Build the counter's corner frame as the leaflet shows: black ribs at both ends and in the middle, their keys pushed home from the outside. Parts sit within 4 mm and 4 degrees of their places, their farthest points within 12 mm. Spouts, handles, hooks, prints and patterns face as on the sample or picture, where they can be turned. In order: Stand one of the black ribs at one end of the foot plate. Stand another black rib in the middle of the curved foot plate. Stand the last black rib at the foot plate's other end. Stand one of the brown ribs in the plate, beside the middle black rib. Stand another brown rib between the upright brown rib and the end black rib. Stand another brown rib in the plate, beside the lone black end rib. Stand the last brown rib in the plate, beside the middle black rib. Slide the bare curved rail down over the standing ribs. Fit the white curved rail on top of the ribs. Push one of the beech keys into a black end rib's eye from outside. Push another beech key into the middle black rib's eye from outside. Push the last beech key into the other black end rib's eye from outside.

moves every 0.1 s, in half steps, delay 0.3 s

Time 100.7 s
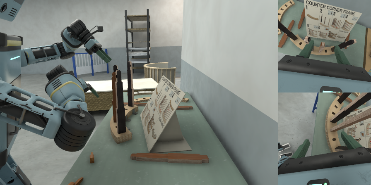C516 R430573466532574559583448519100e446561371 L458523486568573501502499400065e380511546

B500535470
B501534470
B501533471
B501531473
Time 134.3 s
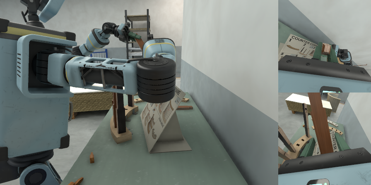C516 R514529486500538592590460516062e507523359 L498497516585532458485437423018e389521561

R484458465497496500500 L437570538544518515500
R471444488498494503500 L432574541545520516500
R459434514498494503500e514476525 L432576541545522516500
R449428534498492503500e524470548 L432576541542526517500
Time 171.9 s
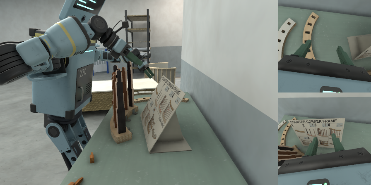C516 R497523442572565526534500406044e403514379 L522564587562577483474500403082e442533658

hold
hold
hold
hold
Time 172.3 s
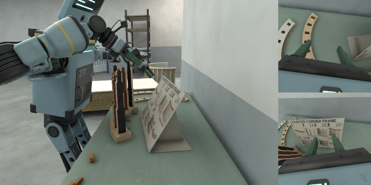C516 R495523442572564526534500406044e403514378 L520564587562576483474500403082e441533658

hold
L504510505501498506500
L510524513500496513500
L521542526502494521500
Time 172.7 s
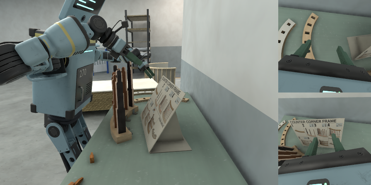C516 R496523442572564526534500406044e403514378 L520564587562576483474500403082e441533658

L525558536503490530500
L529570544504486538500
L534576548505486544500
L536580549506484545500
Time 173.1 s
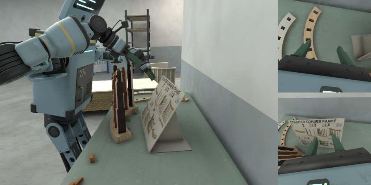C516 R496523442572564526534500406044e403514378 L524573592550586487479497402082e445535655

L534578551510484543500
L532568547510486537500
L527560540508488533500
L519542532508490523500
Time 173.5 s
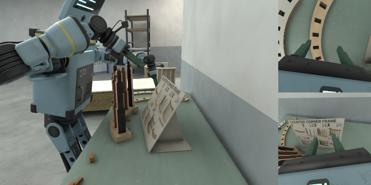C516 R496523442572564526534500406044e403514378 L532590603520598495492496400082e455540646

L512526521506492515500
L504512511
hold
hold
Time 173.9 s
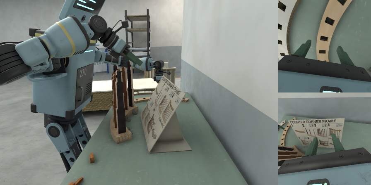C516 R496523442572564526534500406044e403514378 L536600610501600500500500400082e463542636

L500508500
L501520498
L500534497
L500544497
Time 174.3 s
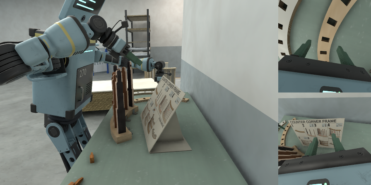C516 R496523442572564526534500406044e403514378 L536601610500600500500500400082e464543636

L500546497
L498542499
L498536499
L500530500
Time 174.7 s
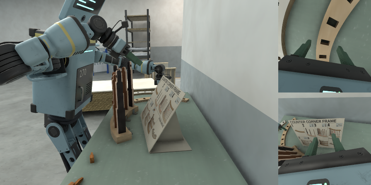C516 R496523442572564526534500406044e403514378 L536608610500600500500500400082e464545635

L500522500
L500514500
L500506500
hold
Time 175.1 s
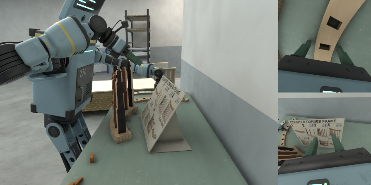C516 R496523442572564526534500406044e403514378 L536616610500600500500500400082e464549632

hold
L500504500502500501460
L500504500502500501460
L500504503502500501460
L500504507502498501460
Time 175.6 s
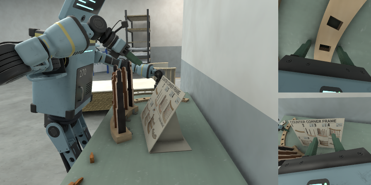C516 R496523442572564526534500406044e403514378 L536617610500600500500500400082e464549632

L499504504503498500490
L499504504503500500490
L499502504502500501490
L499496504
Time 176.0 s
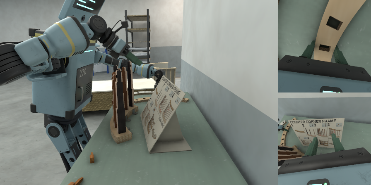C516 R496523442572564526534500406044e403514378 L536617609500600500500500400056e464549632

L499488504
L500474503
L503462500
L501456498498500499500
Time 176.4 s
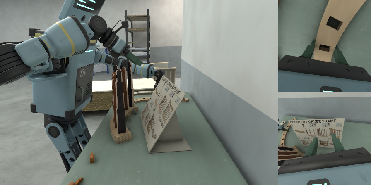C516 R496523442572564526534500406044e403514378 L536616610500600501500501400056e464549632

L501458498
L500470500
L500482500
L500490500
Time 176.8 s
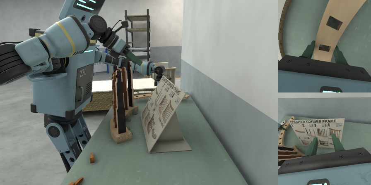C516 R496523442572564526534500406044e403514378 L536608610500600500500500400056e464545634

hold
hold
hold
hold
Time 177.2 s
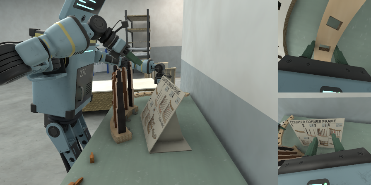C516 R496523442572564526534500406044e403514378 L536605610500600500500500400056e464544635

hold
L498500499
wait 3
B497499499
B488498494
B476497487
B465496480
B454494475
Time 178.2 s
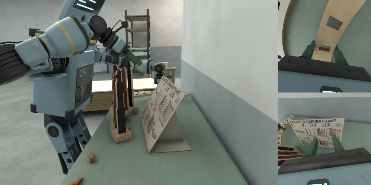C516 R494523441572565526533500406044e400514378 L535606608500600500500500400056e462544634

B446493471
B441493469
B438493467
B438493466
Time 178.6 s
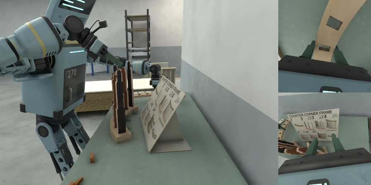C516 R468523433574565521526500404044e370514377 L521605597500600500492500400056e451544628

B440493467
B446493470
B453494474
B462495479
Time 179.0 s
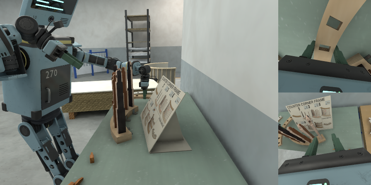C516 R435523426575564514518500402044e338514379 L503605585500600500483500401056e438544623

B474497486
B486498492
hold
hold
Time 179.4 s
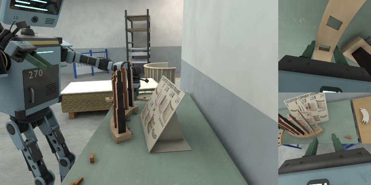C516 R405523423576564508510500400044e300514384 L486605576501600500476500403056e423544618

hold
hold
hold
hold
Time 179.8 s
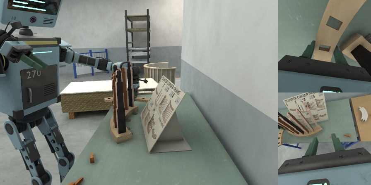C516 R405523423576564507509500400044e299514385 L486606575500600500475500403056e422544618

hold
hold
R504500511 L494486501
R512498524500498497540 L489470502499498502500
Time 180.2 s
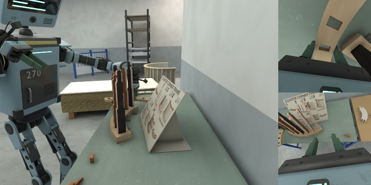C516 R405523423576564507509500400044e299514385 L486605575500600500475500403056e422544618

R522498544498496496540 L483448502496496502500
R533498562496496495540 L476430502495494504500
R541498578496496495539 L470412503495494504500
R546498589498494493500 L466404505495494504500
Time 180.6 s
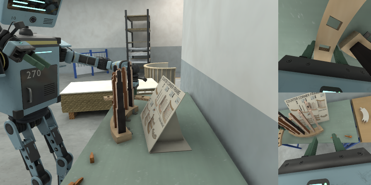C516 R408523428577563508511500401061e304513384 L484599575499600499477499403056e421542621

R547498590496494492500e598490513 L466400505494492505500
R546496589496494492500e598482523 L465398504495492506500
R546496589496494492500 L465398504495492506500
R546496589496494492500 L465398504494494505500e496458519
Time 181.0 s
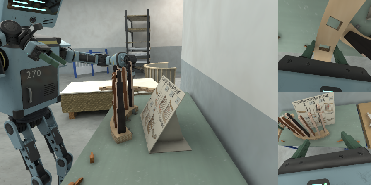C516 R417522446580560510515496401100e324512386 L476579576497600495482494402056e420536628

R547498590496494492500 L465400504495494504500e496442522
R547496590496494492500 L467400500496490505500e496430519
R546496589496494492500 L473404492495484506500e498436506
R544494588496496492500 L483410480495476504500e501440496
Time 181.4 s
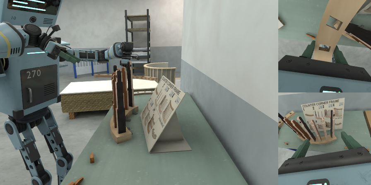C516 R427522466583555511519492402100e346509394 L469557577494599491487490401056e419526632

R542496581498496493500 L496418465495464504500e509438482
R536500569498496493500 L506428452496454505500e517446468
R526498549 L513428442496448505500e518446456
R514498528500498497500 L515430436496446505500e517448450
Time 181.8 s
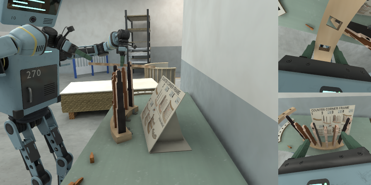C516 R437521486585551513522488403100e364507408 L464537573492599486507487401056e419512631

R506498512500498497500 L516430435496446505500e516450445
R500504503 L518436436498446506500e513448442
L518428436495444506500e509444442
L517432438495444506500e507450438
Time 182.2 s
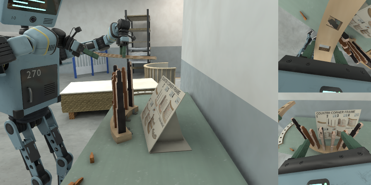C516 R441521493586549514523487404100e370507414 L468523559494598481547486413056e423501620

L517436438497446508500
L515436436497446508500
L508456433500452507500
L501478428504460505500
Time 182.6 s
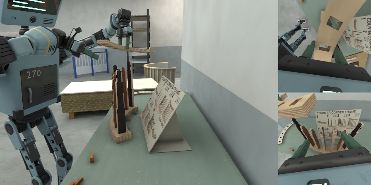C516 R441520494586549514523486404100e370506414 L472507545497597476580488441056e425489606

L492506424508468503500
L483528422513474502500
L477542420516478502500
L476548419517482500500
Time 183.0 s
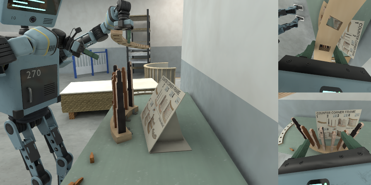C516 R441521494586549514523487404100e370507414 L473502532499597477594493467056e425484594

L476550419517484500500
L476550425516484499500
L481546438513486500500
L486544455510490500500
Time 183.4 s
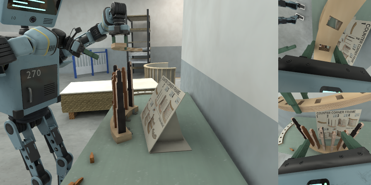C516 R441521494586549514523487404100e370507414 L467513512500600492599499484056e425485574

L491538476506494499500
L496530492
L498520499
L500510500500500500500
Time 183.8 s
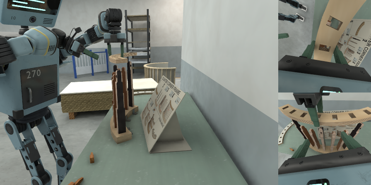C516 R441521493586549514523487404100e370507414 L464522501500600500600500492056e424488564

L500504500
hold
L500498500
hold
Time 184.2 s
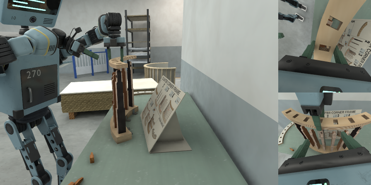C516 R441521494586549514523487404100e370507414 L464526501500600500600500493056e425490564

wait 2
L498500499
L496504499
L496506499
L497506500497500500500
L496506499
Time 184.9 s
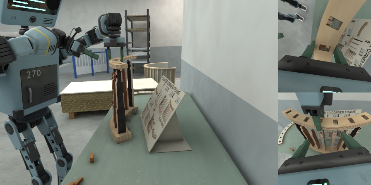C516 R441521493586549514523487404100e370507414 L464526501500600500600500493056e425490564

L496508499
L498512499
L500514500
L500512500
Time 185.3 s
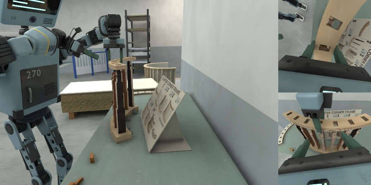C516 R441521494586549514523487404100e370507414 L463528501500600499600500493056e425491566

L500508500
L500504500
hold
hold
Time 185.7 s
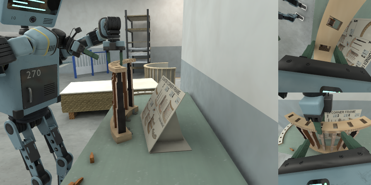C516 R441521493586549514523487404100e370507414 L463531500500600499600500493056e426493567

L499502502
L499508502
L500512500
L500516500
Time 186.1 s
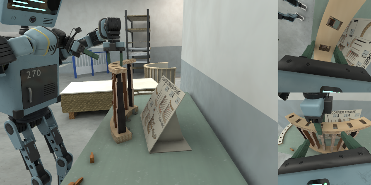C516 R441521493586549514523487404100e370507414 L463532500500600499600500493056e426493567

L499518502
L499518502
L498516499500500500500
L500516500
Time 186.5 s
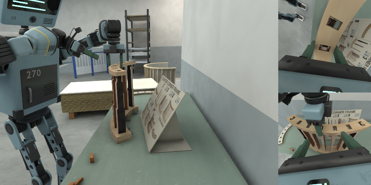C516 R441521493586549514523487404100e370507414 L463536501500600499600500493056e427495568

L500518500
L500518500
L500518500
L500518500
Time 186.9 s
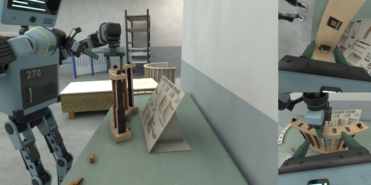C516 R441521493586549514523487404100e370507414 L463540501500600499600500493056e428497569

L500520500
L500518500
L500514500
L500508500
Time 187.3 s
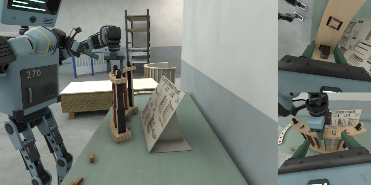C516 R441521494586549514523487404100e370507414 L463544501500600499600500493056e428499569

hold
L500500500
hold
hold
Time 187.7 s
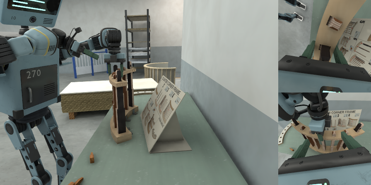C516 R441521494586549514523487404100e370507414 L463547501500600499600500493056e429500569

hold
hold
hold
L500496500
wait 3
R494504501497494500460
R487508500492486501460
R479516502487472500460
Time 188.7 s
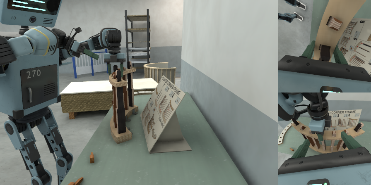C516 R441521494586549514523487404100e370507414 L463547501500600499600500493056e429500569

R470522503483462500466
R462528501480454497500
R458530503478448496500
R458530503480450493500e453508460
